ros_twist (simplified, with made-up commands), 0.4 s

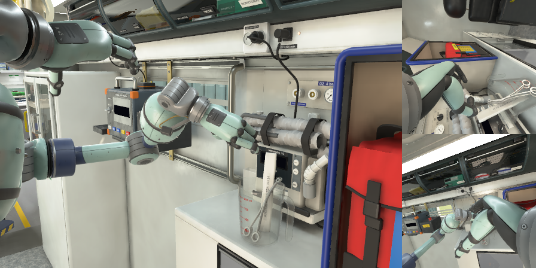R 411 -37 431, -25 81 -54, 75 51 42, 96, tips 15 -12 123, 21 106 124, 4 106 125, -13 107 122. L 660 239 246, 60 51 -62, -65 76 0, 26, tips 16 -19 106, 17 -75 108, 6 -43 74, -10 -40 66. Camera 651 -528 436, -13 97 -19, 99 14 0

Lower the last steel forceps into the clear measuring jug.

right_twist: {linear: {x: 0.000, y: 0.000, z: 0.000}, angular: {x: 0.00, y: 0.00, z: 0.00}}
right_gripper: {position: 0.096}
right_thumb: {thumb_x: 0.000, thumb_y: 0.000, thumb_z: 0.000}
right_index: {index_x: 0.000, index_y: 0.000, index_z: 0.000}
right_middle: {middle_x: 0.000, middle_y: 0.000, middle_z: 0.000}
right_ring: {ring_x: 0.000, ring_y: 0.000, ring_z: 0.000}
left_twist: {linear: {x: -0.042, y: -0.035, z: 0.027}, angular: {x: 0.00, y: 0.00, z: 0.00}}
left_gripper: {position: 0.027}
left_thumb: {thumb_x: 0.000, thumb_y: 0.003, thumb_z: 0.000}
left_index: {index_x: 0.000, index_y: 0.000, index_z: 0.000}
left_middle: {middle_x: 0.000, middle_y: 0.000, middle_z: 0.000}
left_ring: {ring_x: 0.000, ring_y: 0.000, ring_z: 0.000}
